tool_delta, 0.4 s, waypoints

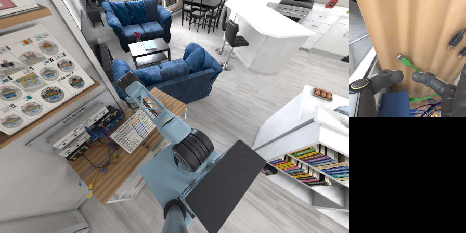R -465 1024 760, -12 95 -30, 77 -10 -64, 17, tips 0 -21 158, 30 123 158, 0 19 160, -30 125 156. Base. Camera 1899, 0 84 54, 100 0 0

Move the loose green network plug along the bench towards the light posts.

R509501547495504501518t500491500i500502498m500509500 B500500500
